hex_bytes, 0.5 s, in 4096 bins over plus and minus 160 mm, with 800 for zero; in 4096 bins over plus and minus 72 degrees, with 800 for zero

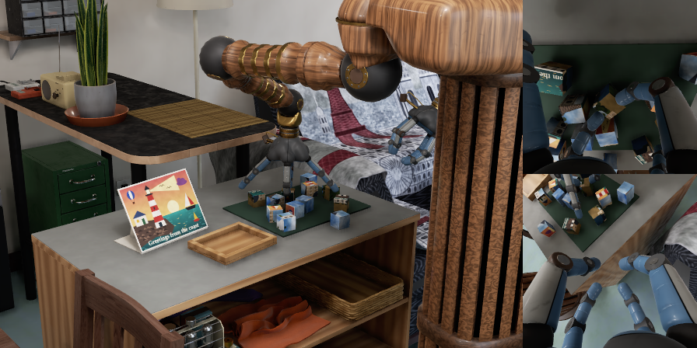R 441 725 2286, -62 77 -14, 59 58 56, 51, tips 0 -35 179, 35 0 179, 0 35 179, -35 0 179. L 83 816 2192, 0 100 0, 10 0 99, 34, tips 0 26 163, 143 0 160, 0 -28 163, -144 0 159. Base. Camera 857, 0 33 95, 100 0 0

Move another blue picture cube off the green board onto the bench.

804801804800800800BCE8008008008008008008008008008008008007E57F769E8038007D2E778007EA7F87B28008498008157FD870800851800800800
